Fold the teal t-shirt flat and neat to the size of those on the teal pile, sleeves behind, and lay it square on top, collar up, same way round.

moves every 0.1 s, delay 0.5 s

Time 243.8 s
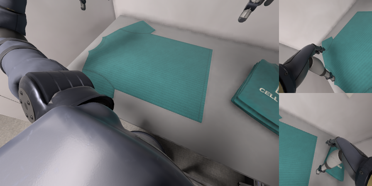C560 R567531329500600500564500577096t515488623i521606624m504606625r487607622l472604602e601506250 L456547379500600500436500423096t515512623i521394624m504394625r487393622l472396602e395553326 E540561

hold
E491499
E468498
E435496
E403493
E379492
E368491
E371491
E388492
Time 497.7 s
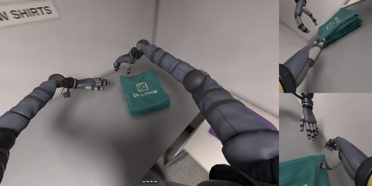C548 R471606391485599505406484530061t515509624i521585626m504585625r487586622l472588609e555569327 L426633369519597515416524452030t556396574i527356596m504347602r483355597l460377585e386587274 E491549

R525486491500504501500
R521489493499503501500t500499500
R516492495499502500500m500501500l500503499
R511494496
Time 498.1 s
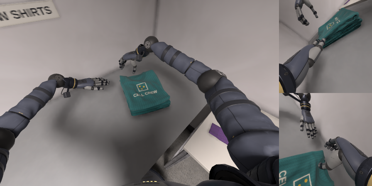C548 R481599388484599507408483536066t515506624i521587626m504587625r487588622l472590609e568569326 L426632368519597515416524452030t556396574i527356596m504347602r483355597l460377585e386587274 E491549

R506497497500501500500
hold
R500500500
hold
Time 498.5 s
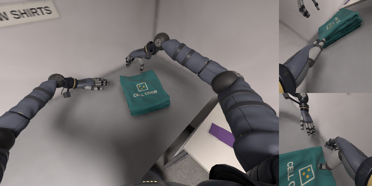C548 R492594385484598507411482541068t515505624i521589626m504589625r487589622l473588610e580567324 L426632369519597515416524452030t556396574i527356596m504347602r483355597l460377585e386587274 E491549

hold
hold
R503499499 L504499501
R507499499500501500500 L509498501500500499500
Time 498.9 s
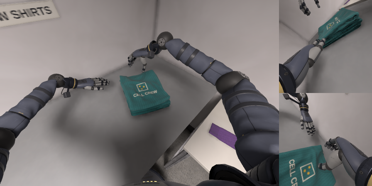C548 R494593384484598508411482542069t515505624i521589626m504589625r487589622l473590609e584567323 L426633369519597515416524452030t556396574i527356596m504347602r483355597l460377585e386587274 E491549

R511499498 L514498502
R515499498500502500500e513498495 L518498503500501499500
R518499497500503500500e517496493 L523498505501501499500
R521499497500503500500 L526498505501501499500
R522499497500503500500 L527498505501501498500
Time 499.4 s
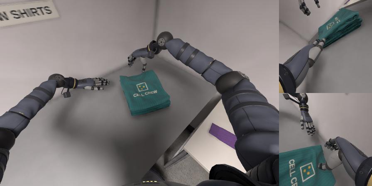C548 R494593384484598508411483542069t515505624i521589626m504589625r487589622l473590609e584567322 L426633369519597515416524452030t556396574i527356596m504347602r483355597l460377585e386587275 E491549

R522499496499503500500 L527498506501501498500
R521498496499503500500 L527499506501501498500
R522498497500503500500 L527500507501501498500
R522499497500503500500 L527500507
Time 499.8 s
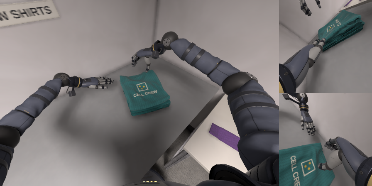C548 R500592383485598508412483545069t515505624i521589626m504589625r487589622l473590609e590566320 L433632370521597515416526452030t556396574i527356596m504347602r483355597l460377585e388588277 E491549

R522499496500503500500 L528500507501501499500
R522498496500503500500 L529500507501501498500
R522498497500503500500 L530501508501501498500e516501512
R522499497500503500500 L532503509501501498500e520501513
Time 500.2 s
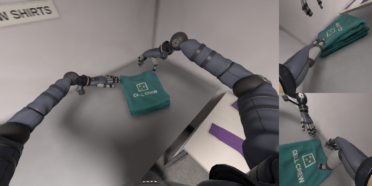C548 R509592382485598509415483549069t515505624i521589626m504589625r487589622l473590609e597566316 L445631373523596516416528454030t556396574i527356596m504347602r483355597l460377585e393590281 E491549

R521499497500503500500 L534505510501501498500e524503513
R522498497499503500500 L534507510501501498500e526504513
R522498496499503499500 L531508509500501498500e526503512
R521498496500503499500 L526508507500501498500e524503509
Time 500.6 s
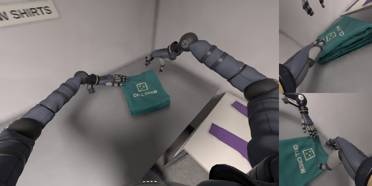C548 R520591380485598510417482553069t515505624i521589626m504589625r487589622l473590609e605566311 L459631377526595517416531456030t556396574i527356596m504347602r483355597l460377585e400591286 E491549

R521498497500503500500 L521508506501501498500e521503507
R522498497500503500500 L513508504501501498500
R522499496500503500500 L507507502
R521499496500503500500 L504507501
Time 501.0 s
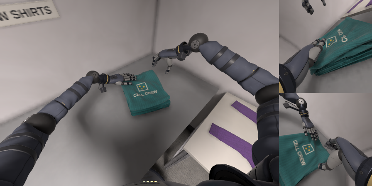C548 R530590379485598510420482557069t515505624i521589626m504589625r487589622l473590609e611565306 L474633381529594518416534457030t556396574i527356596m504347602r483355597l460377585e410592292 E491549

R521498497500503500500 L502506501
R518498497500503500500 L501506500
R515499497 L501505500
R511500498499502500500 L500503500
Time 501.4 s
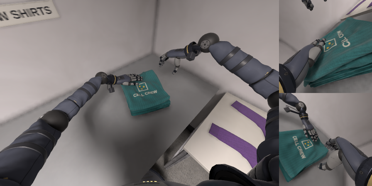C548 R540590378486598511423483561069t515505624i521589626m504589625r487589622l473590609e616564301 L483637384532593517416537459030t556396574i527356596m504347602r483355597l460377585e419593295 E491549

R508500499 L500502500
R504499499
hold
R500500500
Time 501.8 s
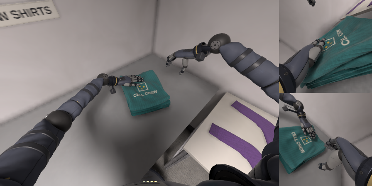C548 R549589377487598512426482565069t515505624i521589626m504589625r487589622l473590609e621563295 L485640384533593517417537459030t556396574i527356596m504347602r483355597l460377585e422594295 E491549

hold
L499500500
L499502501
L499504501
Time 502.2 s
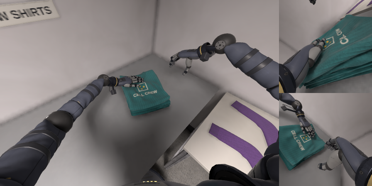C548 R553589376487599511427483566069t515505624i521589626m504589625r487589622l473590609e623562293 L485641385533593517417537459030t556396574i527356596m504347602r483355597l460377585e422595295 E491549

L500505501501501499500
L499505502
L499504502
L499504502
L499503502
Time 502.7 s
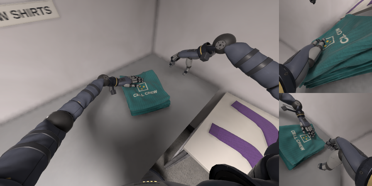C548 R553589376487599511427483566069t515505624i521589626m504589625r487589622l473590609e623562293 L485642385533593517417537459030t556396574i527356596m504347602r483355597l460377585e423595295 E491549

L499503502
L499503502
L499502503
L499501503
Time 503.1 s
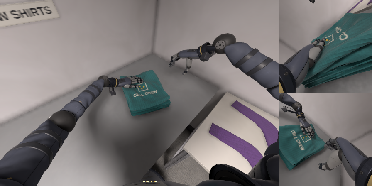C548 R553589376487599511427483566069t515505624i521589626m504589625r487589622l473590609e623562293 L484644386534592518417538460030t556396574i527356596m504347602r483355597l460377585e425595296 E491549

L499502503
L499502503
L499501503
hold
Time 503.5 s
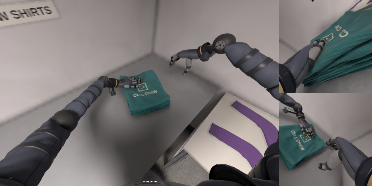C548 R553589376487599511427483566069t515505624i521589626m504589625r487589622l473590609e623562293 L484645387534592518417538460030t556396574i527356596m504347602r483355597l460377585e427595296 E491549

hold
hold
hold
hold
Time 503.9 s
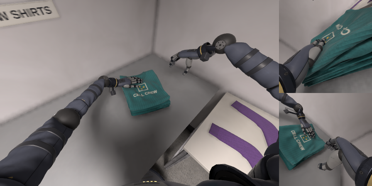C548 R553589376487599511427483566069t515505624i521589626m504589625r487589622l473590609e623562293 L483646388534592518417538460030t556396574i527356596m504347602r483355597l460377585e429594298 E491549

L499501500
hold
hold
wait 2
L500500501
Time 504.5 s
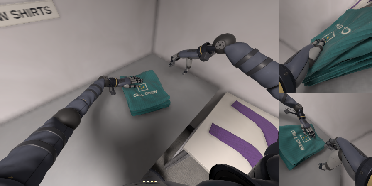C548 R553589376487599511427483566069t515505624i521589626m504589625r487589622l473590609e623562293 L483646388534592518417538460030t556396574i527356596m504347602r483355597l460377585e430593298 E491549

L500501503
L499501503500499500500
L499501503
L499501504500499501500
L500501504
L499501504
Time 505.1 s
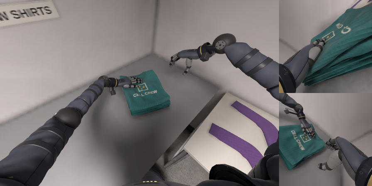C548 R553589376487599511427483566069t515505624i521589626m504589625r487589622l473590609e623562293 L483646389534592518417538460030t556396574i527356596m504347602r483355597l460377585e430593298 E491549

L499501504500499500500
L499501503
hold
L500500500
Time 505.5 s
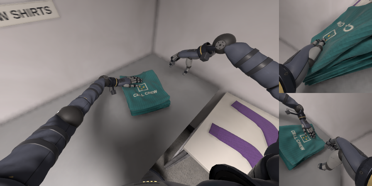C548 R553589376487599511427483566069t515505624i521589626m504589625r487589622l473590609e623562293 L483647390533593518417538459030t556396574i527356596m504347602r483355597l460377585e433592299 E491549

hold
hold
hold
L500498500
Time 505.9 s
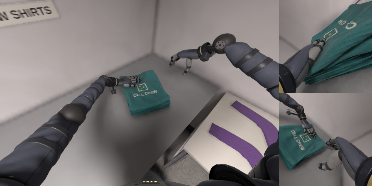C548 R553589376487599511427483566069t515505624i521589626m504589625r487589622l473590609e623562293 L482647392532593519417537458030t556396574i527356596m504347602r483355597l460377585e435590301 E491549

L500496501
L499495501
L499493501500500501500
L499490500
L498488500
L498487500499500500500
L497486499
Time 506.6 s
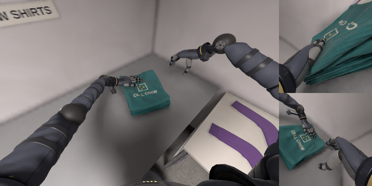C548 R553589376487599511427483566069t515505624i521589626m504589625r487589622l473590609e623562293 L482647392532593519417537458030t556396574i527356596m504347602r483355597l460377585e435590301 E491549

L496485498499500502500
L493485496499500503500
L485483493499500502500e473495496
L477482489498499503500e466495493
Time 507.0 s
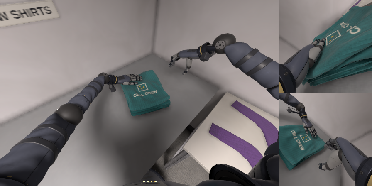C548 R553589376487599511427483566069t515505624i521589626m504589625r487589622l473590609e623562293 L482643392531593519417536458030t556396574i527356596m504347602r483355597l460377585e432590300 E491549

L472482486498499503500e464495490
L469482484498500503500
L468484485498500503500
L470486485498500503500
